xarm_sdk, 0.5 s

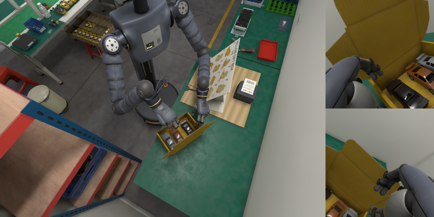R 562 -206 1101, 18 2 -98, 97 14 18, 28, tips 14 25 125, 23 68 126, 6 68 126, -10 40 66, -21 40 59. L 580 -37 906, 13 -43 -89, -88 37 -31, 64, tips 15 -8 124, 24 -86 125, 6 -87 125, -10 -40 66, -22 -39 59. Base. Camera 759 -352 1815, -36 20 -91, 59 80 -6
right.set_servo_cartesian([561.5, -205.6, 1100.9, 169.5, 0.1, 97.9])
right.set_gripper_position(251)
right.move_thumb(14.4, 24.9, 124.9)
right.move_index(23.4, 68.4, 125.5)
right.move_middle(6.1, 68.1, 125.5)
right.move_ring(-10.2, 40.1, 66.1)
right.move_little(-21.3, 39.5, 59.5)
left.set_servo_cartesian([580.4, -37.1, 906.5, -161.1, -19.0, -119.2])
left.set_gripper_position(567)
left.move_thumb(15.0, -7.6, 124.3)
left.move_index(23.9, -86.5, 125.2)
left.move_middle(6.1, -86.7, 125.5)
left.move_ring(-10.2, -40.0, 65.8)
left.move_little(-21.6, -38.6, 59.2)
base.move(0.0, 0.0, 0.0)

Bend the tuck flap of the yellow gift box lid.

right.set_servo_cartesian([638.7, -202.6, 1128.3, 157.9, 0.7, 89.3])
right.set_gripper_position(248)
right.move_thumb(14.6, 24.9, 124.9)
right.move_index(24.2, 68.2, 125.5)
right.move_ring(-10.3, 40.0, 66.1)
right.move_little(-21.0, 39.5, 59.5)
left.set_servo_cartesian([579.5, -30.0, 906.3, -161.8, -30.5, -102.2])
left.set_gripper_position(569)
left.move_thumb(15.2, -7.7, 124.3)
left.move_index(23.9, -86.7, 125.2)
left.move_middle(6.1, -86.9, 125.5)
left.move_ring(-10.3, -40.0, 65.6)
left.move_little(-20.9, -38.8, 58.4)
